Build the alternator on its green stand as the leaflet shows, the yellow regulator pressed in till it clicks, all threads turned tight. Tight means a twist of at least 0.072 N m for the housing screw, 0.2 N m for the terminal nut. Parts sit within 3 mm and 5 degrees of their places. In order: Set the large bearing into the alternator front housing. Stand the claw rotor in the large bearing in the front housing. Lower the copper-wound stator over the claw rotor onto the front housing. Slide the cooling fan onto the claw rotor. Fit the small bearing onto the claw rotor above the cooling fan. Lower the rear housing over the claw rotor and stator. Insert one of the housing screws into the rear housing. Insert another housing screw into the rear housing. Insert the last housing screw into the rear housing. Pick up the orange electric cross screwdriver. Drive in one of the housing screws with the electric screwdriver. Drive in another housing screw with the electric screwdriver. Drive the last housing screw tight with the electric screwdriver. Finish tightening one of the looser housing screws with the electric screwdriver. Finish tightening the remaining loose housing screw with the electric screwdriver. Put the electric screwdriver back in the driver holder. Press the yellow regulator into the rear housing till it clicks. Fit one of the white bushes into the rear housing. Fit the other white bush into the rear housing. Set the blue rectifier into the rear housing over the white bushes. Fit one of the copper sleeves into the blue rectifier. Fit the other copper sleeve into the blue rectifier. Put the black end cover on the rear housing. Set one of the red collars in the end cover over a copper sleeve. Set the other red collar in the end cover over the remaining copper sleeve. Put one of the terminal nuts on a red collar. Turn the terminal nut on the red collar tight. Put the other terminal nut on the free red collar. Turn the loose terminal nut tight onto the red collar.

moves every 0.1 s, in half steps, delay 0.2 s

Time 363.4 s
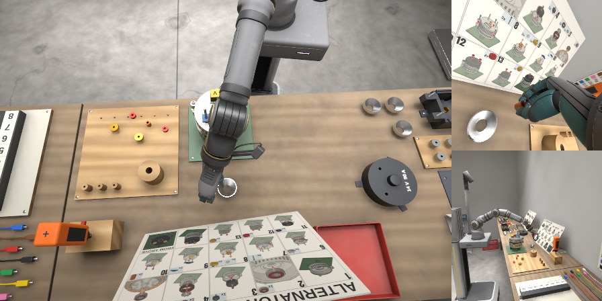C570 R492645276500600500455500410005t513529604i520550605m505545606e521574372

R525428589500456500500
R530418602500450500500t502506498
R531412612500444500500m500500499
R532410614502442500500t502507498i499495498m500499499
R531416612502444498500i499494498
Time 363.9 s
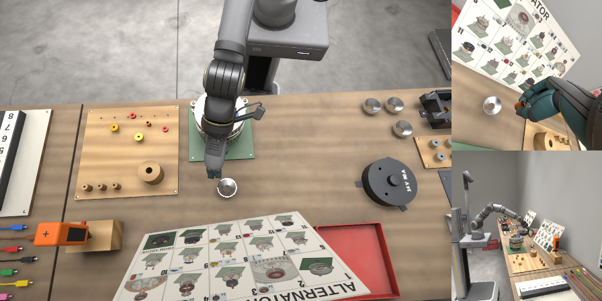C570 R496634290500600499478499402005t513529604i520550605m505545606e517559388

R530424604502446498500
R526440593502452498500
R524456579502458498500
R516482558502470498500
R510500537502480498500
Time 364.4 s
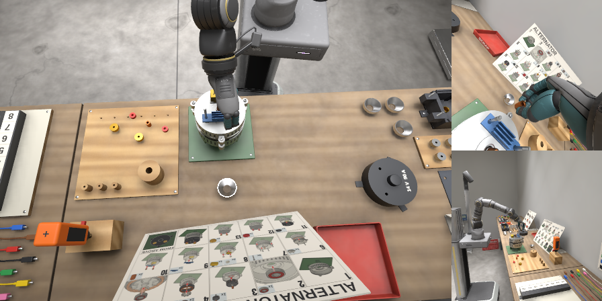C570 R502617313500600499517499401005t514530604i520550605m505545605e516548410

R505508519
Rt501504499i499495499m500501500
hold
hold
hold
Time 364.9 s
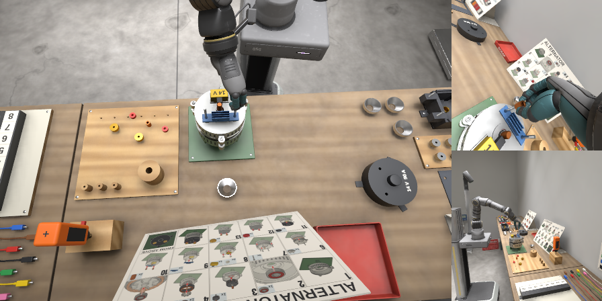C570 R505616321500600500531500405005t514530604i520550605m505545605e519546416

hold
hold
R498500498
R498502498
hold
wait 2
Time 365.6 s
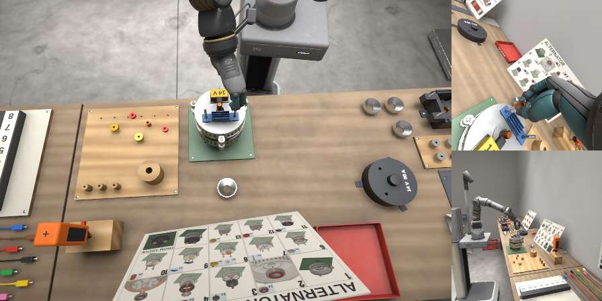C570 R505616321501600500531500405006t513530604i520550606m505545605e519546415

R500500500496500499500
R500500500493500497500
R500502500489500496500
R500502500489500496500
hold
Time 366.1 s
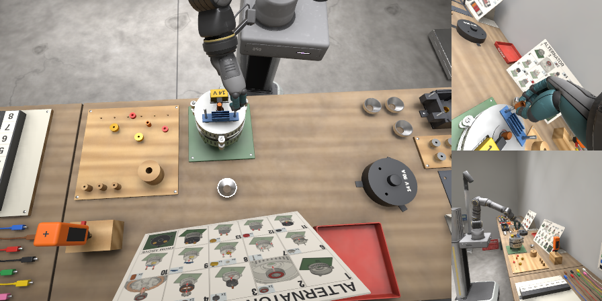C570 R505616321502600498531497405006t513530604i520550606m505545605e518546416

hold
hold
hold
R500504500
R502506500
R502510500
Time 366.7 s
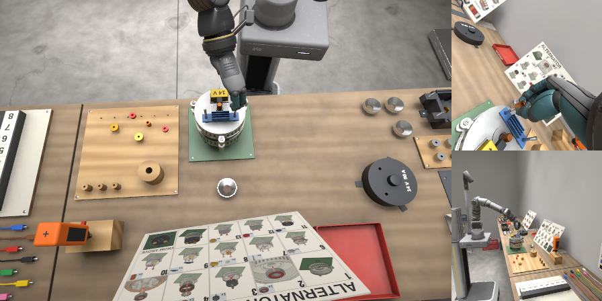C570 R505616321503600493531493405006t513530604i520550606m505545605e518546417

R502510498
R500516498
R500522498
R498534500
R500544500
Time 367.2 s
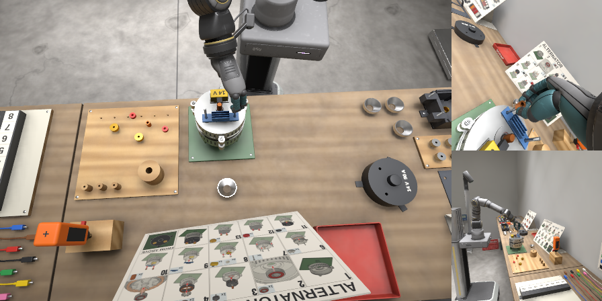C570 R505619321503600493531493405006t513530604i520550606m505545605e517547417

R500546500
R500540500t501505498m500499500
R500524500t501506498i499494498
Rt501505499
Rt501504499i499495498
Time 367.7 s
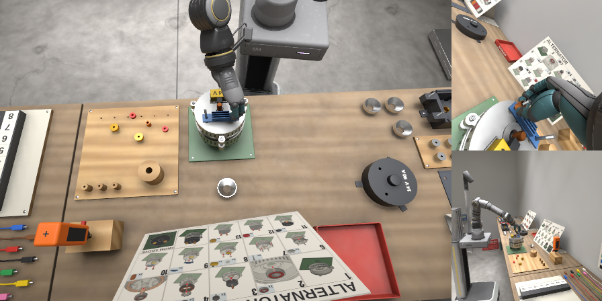C570 R505626321503600494531493405006t513530604i520550606m505546605e513549416

hold
hold
hold
Rt501503499i499497499
Rt500501500i500499500
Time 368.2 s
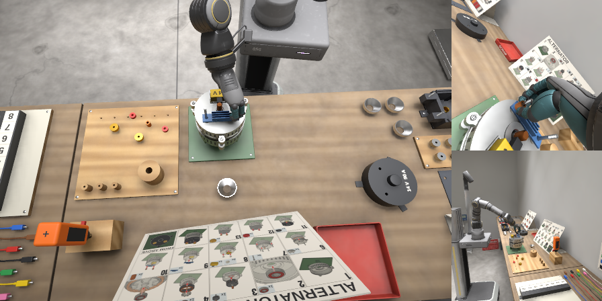C570 R505628321503600493531493405005t513530604i520550605m505545605e512549415

Rt500499500i500501500m500501500
Rt500499500i500501500m500502500
Rt500498500i500502500m500503500
R500500500t500497500i500502500m500503500
Rt500494500i500505500m500508500
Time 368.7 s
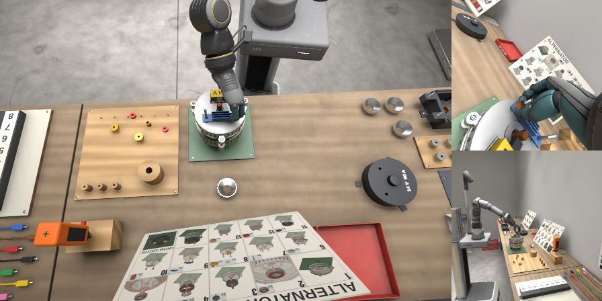C570 R505628321503600493531493405008t513529604i520552606m505546605e512549415

Rm500509500
Ri500502500m500507500
hold
hold
hold
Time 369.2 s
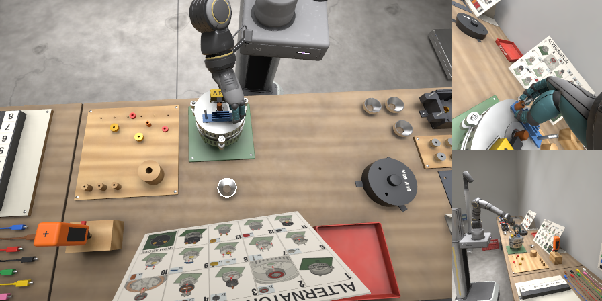C570 R505628321503600493531493405021t513523604i520556606m505556605e512549416

R500476500
R498450500t500498500i500502500m500501500
R494424501500502500500
R482418501500504500500
R454434506502510500500
R423460511502518502500
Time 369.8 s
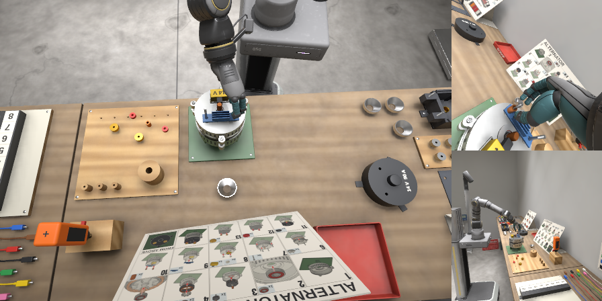C570 R505619321503600493531493405023t513521604i520557606m505557605e516547417

R387496517504526501500e468512505
R368522521504530501500
R356544523504532501500
R354556525504534501500
R358566524504534501500
